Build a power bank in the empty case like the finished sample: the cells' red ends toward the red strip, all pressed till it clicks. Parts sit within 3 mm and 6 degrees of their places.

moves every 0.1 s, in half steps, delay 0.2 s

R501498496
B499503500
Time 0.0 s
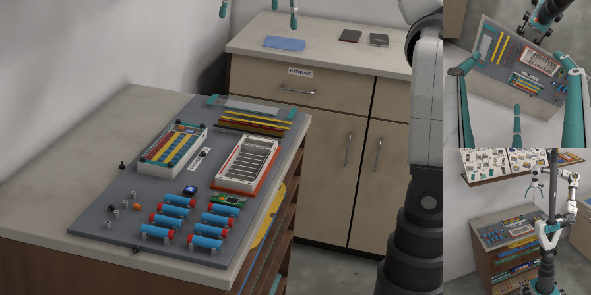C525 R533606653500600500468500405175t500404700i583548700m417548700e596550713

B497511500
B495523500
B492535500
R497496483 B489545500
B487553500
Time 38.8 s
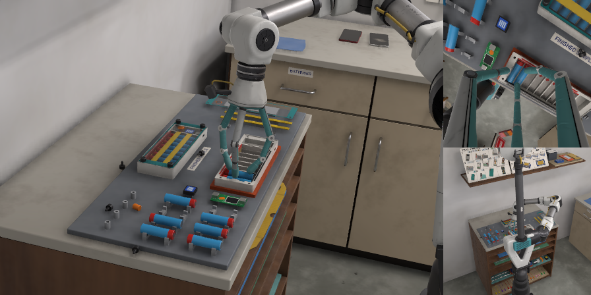C525 R523677594496599487528513595038t500474699i522513699m479513699e594588657

Ri501500501
hold
hold
R499490493
R495476486m498501502
R478464463501500499500e472474483
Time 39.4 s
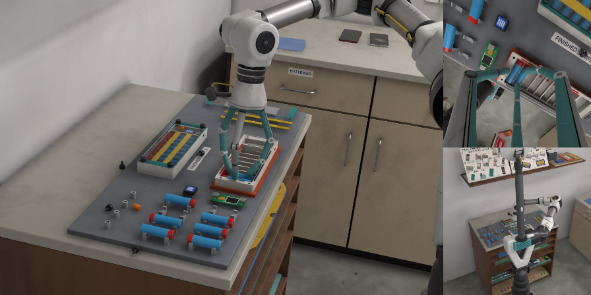C525 R523678594496599488528513595037t500474699i521512699m479512699e594588657

R460462438504500499500m500499500
R439472411507500499500m501499499
R424486393509500497500
R419494381509500497500e377478404
R417498377510500499500
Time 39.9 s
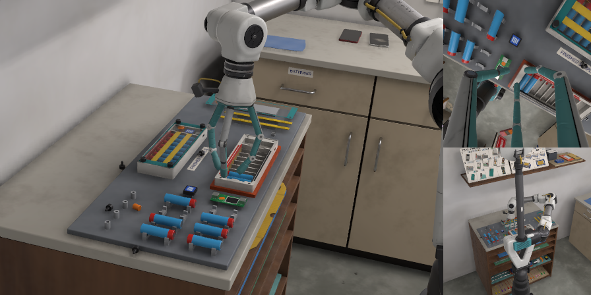C525 R515672583497599490528510595039t500474699i522513700m478512700e583583651

R416498378510500499500
R417498380510500499500
R424502390507500499500
R435506404506500500500e431508400
R457516436504500501500
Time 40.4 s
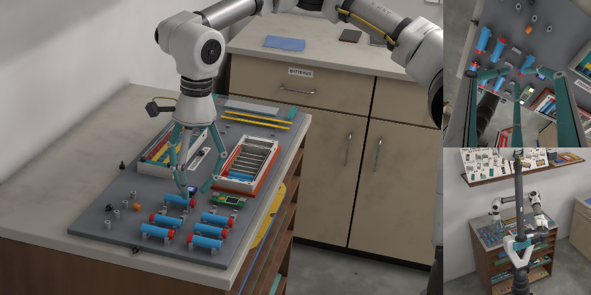C525 R496672557500600498528502596039t500474699i522513700m478512700e556580626

R475524463
R492522486501500501500
hold
hold
R503498497
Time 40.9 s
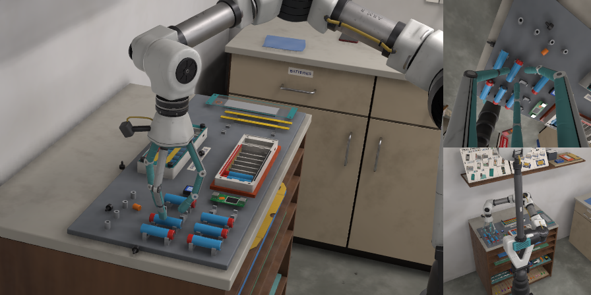C525 R488676547500600500528500596039t500474699i522513700m478512700e546582611

hold
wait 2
R500508497
R500516497
R501522499
R501522499
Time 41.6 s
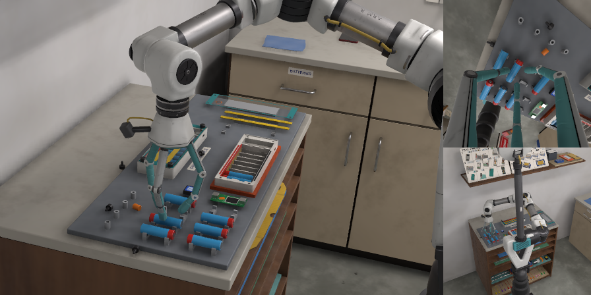C525 R488676546500600500528500596039t500474699i522513700m478512700e546582611

R501514499
hold
hold
hold
Rt500502501i497498500m503499500
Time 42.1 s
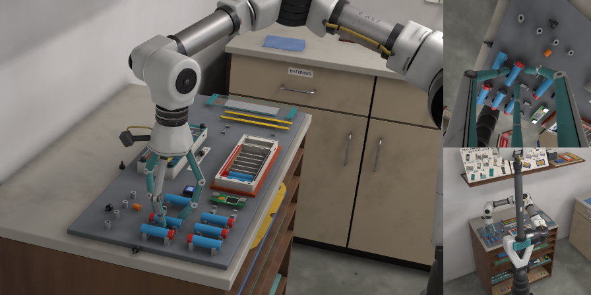C525 R488681547500600500528500596039t500474699i522513700m478512700e545584611

Rt500504501i495497500m505498500
Rt500505500i495497500
Rt500506500i495497500m504497500
Rt500501500i495497500m504497500
Ri495497500m504497500
Ri495497500m505497500
Rt500501499i495497500m504497500
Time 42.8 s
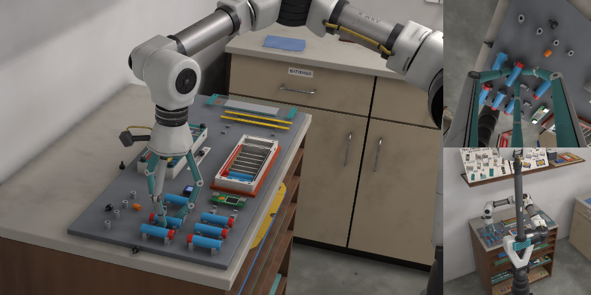C525 R488681546500600500528500596026t500478700i515509700m484509700e545584611

Ri494497499m505497500
Ri499499499m505497499
Rt500504499i496497499m503498499
Rt500510497i491493496m507495496
Rt500515496i484490493m513491494
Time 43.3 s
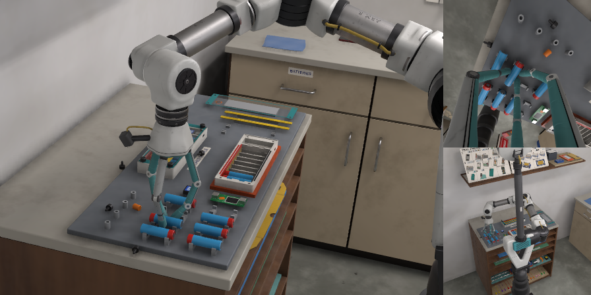C525 R488681547500600500528500596017t500477700i509506700m490506700e545584611

Rt500516495i485489492m514490493
R501496499i489489494m511490495
R501480499i490489495
R504464501t500514496i491488495m510490495
R515452519
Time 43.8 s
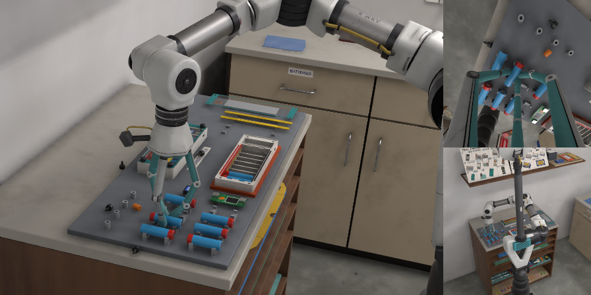C525 R488681547500600500528500596011t500479699i504505698m494505698e545584611

R530452540
R550466574i491487495m509489495
R565480599e566484592
R577492615e582490605
R581496619e590492602
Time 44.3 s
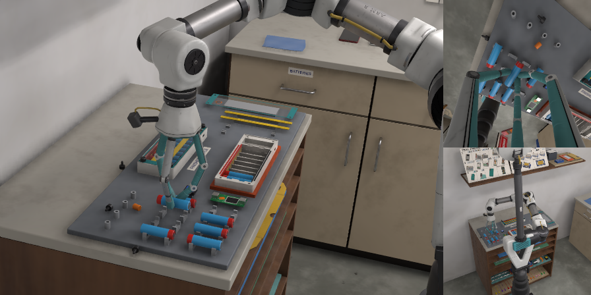C525 R492672553499600500528500596011t500479699i505505698m494505698e550580618

R583498620t500515495i492487495m508489495
R580498620
R580498620
R579498616i493487495m507489496
R573500607e608516568
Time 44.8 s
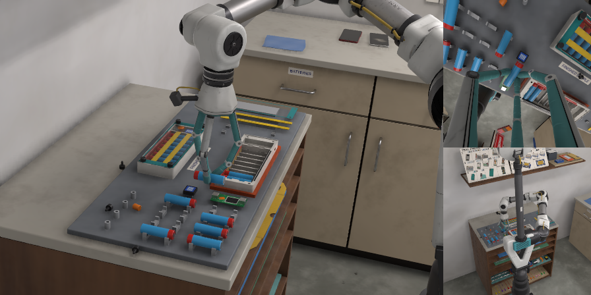C525 R509672580499600500528500596011t500478699i504504698m494504698e571578641

R562504593
R544514563
R526522536i494487495m506490496
R511520512
R503510503501500499500
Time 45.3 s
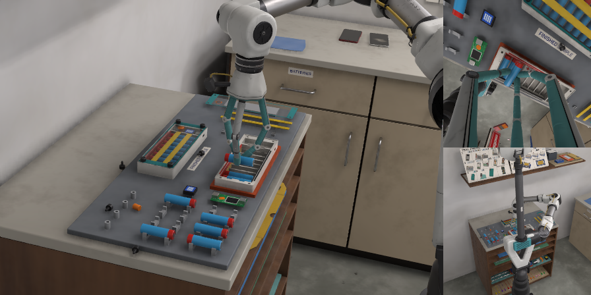C525 R524673602499600500528501596011t500478699i505503698m494503698e594582656

hold
Rt500517495i495488496m505489496
hold
Rt500516496i496489497m504490497
R501504496500498500500t500513497i498491498m503492498
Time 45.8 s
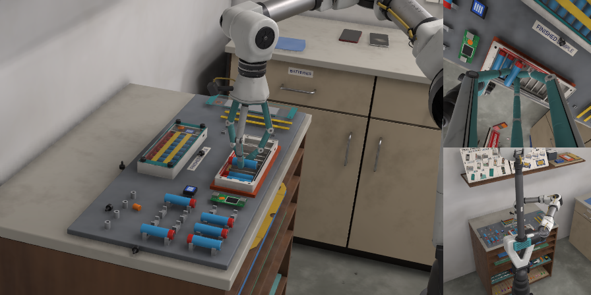C525 R526676604500600500528500596011t500477699i505503698m494503698e595584657

R501512496t500512497i499492498m501494499
Rt500511497i499493498m501495499
R501506499500498500500i500494499m500495499
Rt500510497i500495499m500496499
Rt500509498
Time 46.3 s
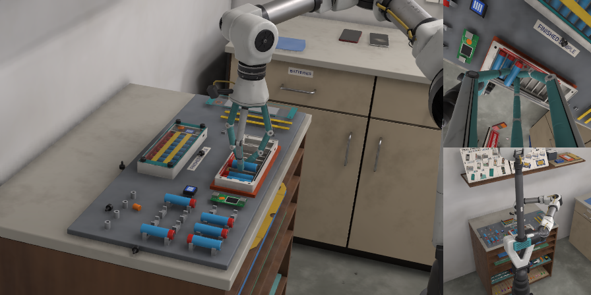C525 R526678604500600500527500596012t500477699i505503699m493503698e594585657

hold
Rt500507498i500496499m500497499
R501496496t500502499i500499500m500499500
R501494496t500499500i501500500m499500500
Rt500499500i501500500m499500500
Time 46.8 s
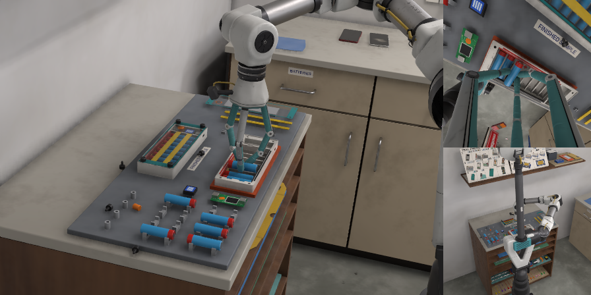C525 R526678604500600500527500596013t500477699i506504699m493504698e595585657

R500492497t500499500i502501500m498501500
R499486493496500501500t500498500i503501500m497501500
R499480487491502503500t500495500i507503500m493504500
R496480476483502505500t500495500i513507501m488507501
R495488469477502508500t500498500i512506501
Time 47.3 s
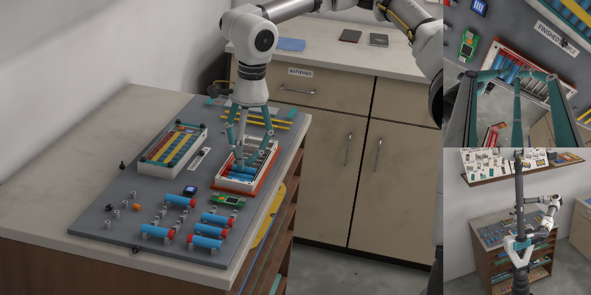C525 R526677604500600499526501596018t500475699i507505699m491505698e595585657

R495500474481502507500t500501500
R497508486t500503500m498501500
R500512494t500504500i501501500m499501500
R501514496
R503514497
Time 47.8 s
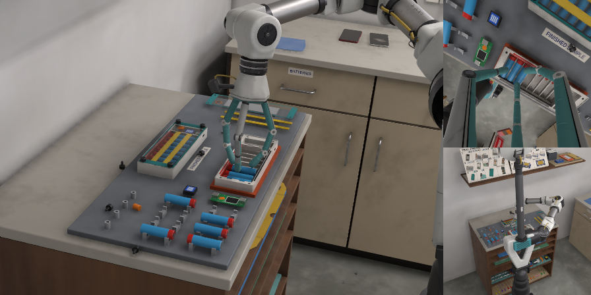C525 R524675599496599487528513595039t500472699i521512700m479512699e598588659

R501518499i501501500m499501501
hold
hold
Ri501504501m498504501
hold
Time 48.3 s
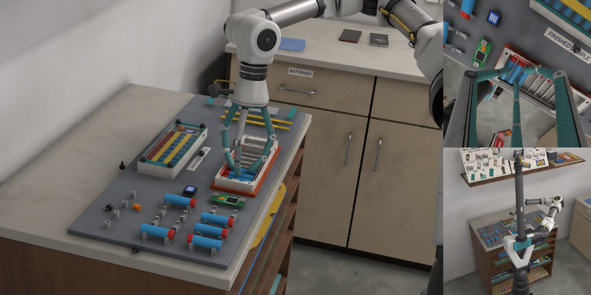C525 R524678598496599487528514595036t500475699i521510699m479510699e598589659

Ri501505501m498505502
Rm498506502
Ri502506502
R503502500m498506502
R503488497i502506502m497507502
R502474490i502506501e499488496
R494464465501500499500i502506501e476474484
R484462429504500499500i500499499m500499499
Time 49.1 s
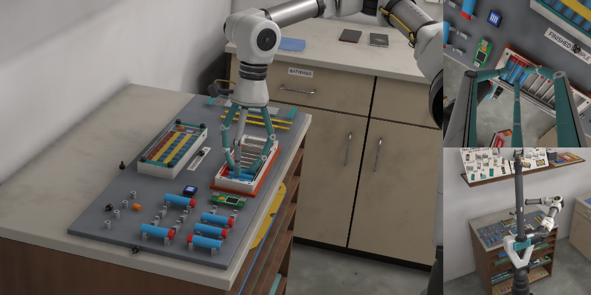C525 R524677598496599487528514595040t500475699i522514700m478514700e598589659

R475474393506500497500i499496499m502496499
R468486369509500497500
R467494359509500497500e383468419
R467498354507500499500e384468406
R469498355507500499500e391472399
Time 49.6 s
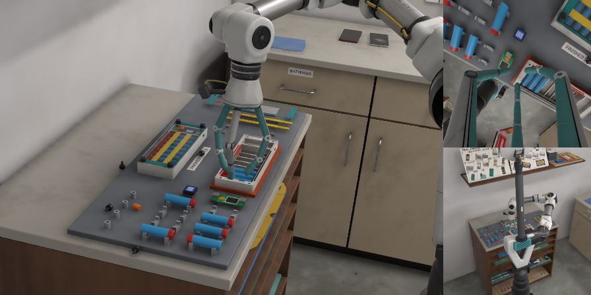C525 R519672580497600491528509596039t500475699i522513700m478514700e584582651

R469498355507500499500e397478391
R467498357507500499500e403484382
R467500359507500499500e413488378
R470502371506500500500
R477508386506500500500
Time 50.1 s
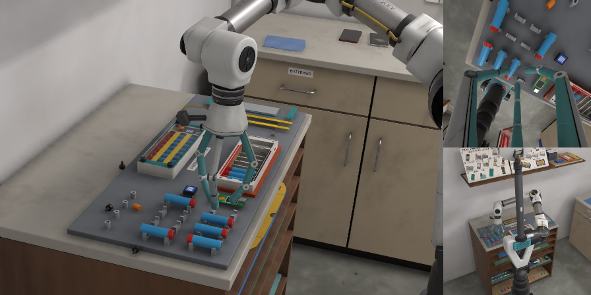C525 R512672549499600497528503596039t500475699i522513700m478513700e558575627

R483516422
R491524456
R497522483
hold
hold
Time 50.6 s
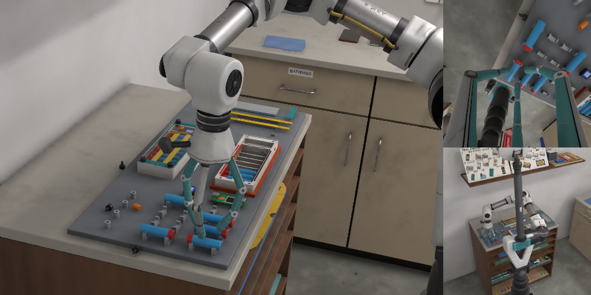C525 R507675530500600501528499596039t500475699i522513700m478513700e546575606

hold
R503506497
R504514499
R504522499
R501522499
hold
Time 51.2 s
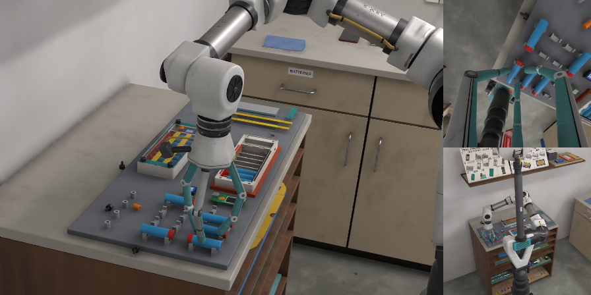C525 R507677530500600500528500596039t500475699i522513700m478513700e545577606

R501506499
hold
hold
hold
Rt500502500i498498500m503498500
Rt500504500i496497500m505497500
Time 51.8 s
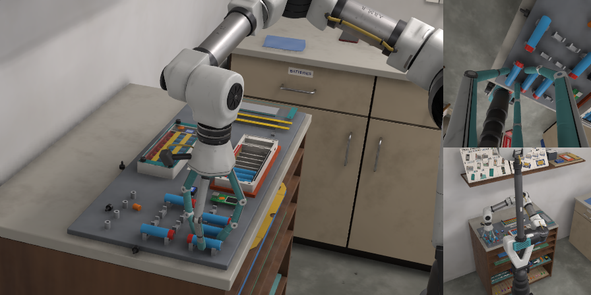C525 R507681530500600500528500596039t500475699i522513700m478513700e544579606

Rt500504500i496497500m505497500
Rt500505500i496498500m505497500
Rt500499500i496498500m505497500
Ri496498500m505497500
Ri496498500m505497500
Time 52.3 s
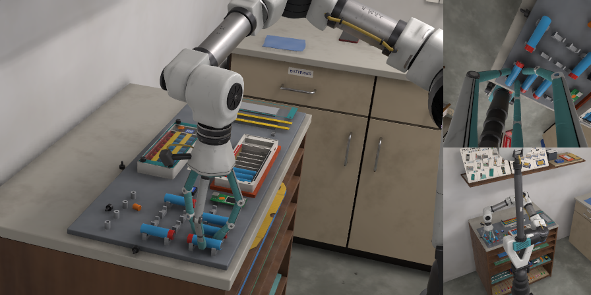C525 R507680530500600500528500596027t500478700i517510699m485509700e544579606

Ri496498500m505497500
Ri496498500m505497500
Ri496498500m505497500
Ri496498500m505496499
Ri496497500m505496499
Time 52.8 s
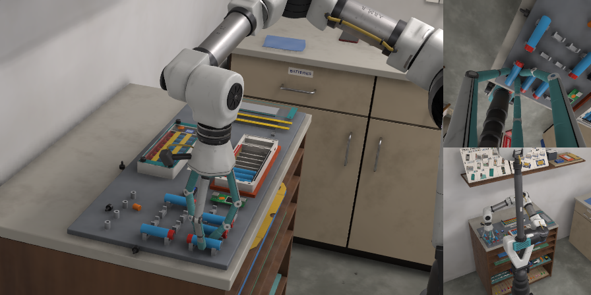C525 R507681530500600500528500596018t500476700i511506699m492505700e544579606

Ri496497500
Ri495497500
Rt500506499i495497498m506495497
Rt500511497i489493495m513492494
R501496496t500515495i484490491m518488490
R500480497
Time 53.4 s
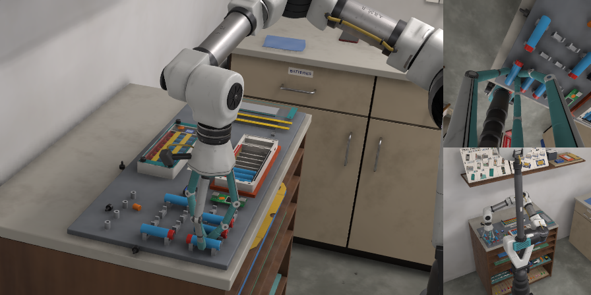C525 R507680530500600500528500596013t500476700i506504700m495504700e544579606

R503464503t500515496m518488491
R508452523t500514496i484490492m517488492
R516454548
R521466585e548480576
R529482614
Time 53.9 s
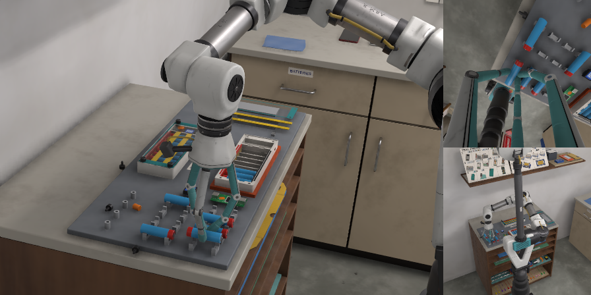C525 R508676531500600500528500596010t500477699i505503699m497503699e546576607

R534494634500500497500
R536498638
R537498639e587514608
R536498638e594512601
R536498638e600516595
